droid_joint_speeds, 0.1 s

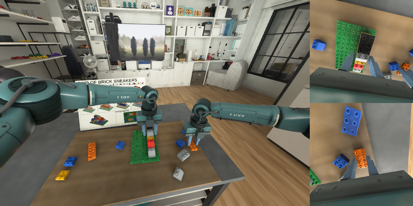R joints 91 56 -100 109 -92 81 56, 434 -254 30, 0 0 -100, -6 -100 0, 29. L joints 104 0 -111 71 -69 75 63, 490 -47 76, 0 0 -100, -4 -100 0, 44. Torso joints 309. Base. Camera 118 -14 462, 85 -13 -50, -15 -99 0

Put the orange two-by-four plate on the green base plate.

[-0.01, 0.03, -0.01, 0.02, -0.01, -0.01, 0.00, 1.00, 0.00, -0.01, 0.00, -0.01, 0.00, 0.00, 0.00, 0.60, 0.000, 0.000, 0.000, 0.00]
